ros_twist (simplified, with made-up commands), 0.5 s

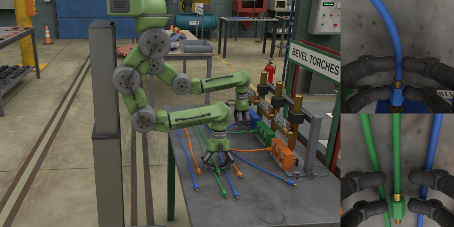R 341 -208 3, 0 -5 -100, 100 -4 0, 22, tips 19 -19 129, 18 20 130, -18 19 130, -18 -19 130. L 568 170 39, 8 -1 -100, 2 100 0, 3, tips 19 10 130, 18 -9 131, -18 -13 130, -18 14 130. Base. Camera -17 -1445 738, 12 93 -36, 99 -12 1

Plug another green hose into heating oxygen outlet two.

right_twist: {linear: {x: 0.000, y: 0.000, z: 0.000}, angular: {x: 0.00, y: 0.00, z: 0.00}}
right_gripper: {position: 0.007}
right_thumb: {thumb_x: 0.000, thumb_y: 0.010, thumb_z: -0.006}
right_index: {index_x: 0.000, index_y: -0.020, index_z: -0.008}
right_middle: {middle_x: 0.000, middle_y: -0.022, middle_z: -0.008}
right_ring: {ring_x: 0.000, ring_y: 0.020, ring_z: -0.010}
left_twist: {linear: {x: 0.002, y: 0.000, z: -0.001}, angular: {x: 0.00, y: 0.00, z: 0.00}}
left_gripper: {position: 0.000}
left_thumb: {thumb_x: 0.000, thumb_y: 0.000, thumb_z: 0.000}
left_index: {index_x: 0.000, index_y: 0.000, index_z: 0.000}
left_middle: {middle_x: 0.000, middle_y: 0.000, middle_z: 0.000}
left_ring: {ring_x: 0.000, ring_y: -0.002, ring_z: -0.002}
cmd_vel: {linear: {x: 0.000, y: 0.000}, angular: {z: 0.000}}
